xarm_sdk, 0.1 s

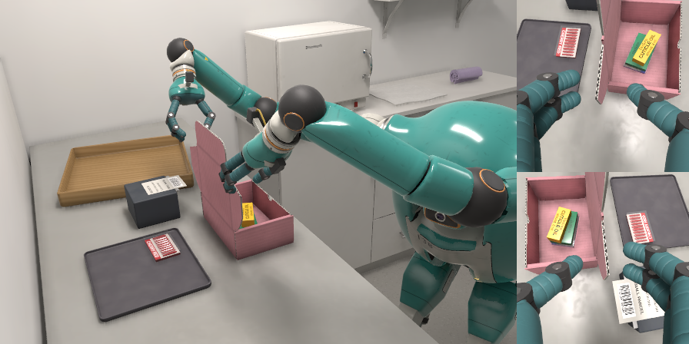R 406 -539 212, 41 56 -72, 87 -48 12, 38, tips 0 -28 145, 12 27 146, -12 27 146. L 523 -253 210, -9 -67 -74, -96 27 -12, 44, tips 0 32 146, 12 -29 147, -12 -29 147. Base. Camera 1096 326 598, -66 -63 -42, -67 74 -5
right.set_servo_cartesian([406.4, -539.3, 212.1, 170.3, -42.9, 67.8])
right.set_gripper_position(254)
right.move_thumb(0.0, -27.9, 145.4)
right.move_index(11.5, 26.9, 146.5)
right.move_middle(-11.5, 26.9, 146.5)
left.set_servo_cartesian([522.8, -253.3, 210.3, -170.6, -41.5, -111.8])
left.set_gripper_position(295)
left.move_thumb(0.0, 31.8, 145.6)
left.move_index(11.5, -29.2, 146.7)
left.move_middle(-11.5, -29.0, 146.6)
base.move(0.0, 0.0, 0.0)

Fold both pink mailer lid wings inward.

right.set_servo_cartesian([405.9, -540.7, 208.0, 170.4, -42.3, 68.2])
right.set_gripper_position(251)
right.move_thumb(0.0, -27.9, 145.5)
right.move_index(11.5, 26.7, 146.5)
right.move_middle(-11.5, 26.7, 146.5)
left.set_servo_cartesian([523.4, -255.0, 208.9, -170.4, -41.5, -111.8])
left.set_gripper_position(261)
left.move_thumb(0.0, 27.8, 145.6)
left.move_index(11.5, -28.0, 146.9)
left.move_middle(-11.5, -27.7, 146.8)
base.move(0.0, 0.1, 0.0)
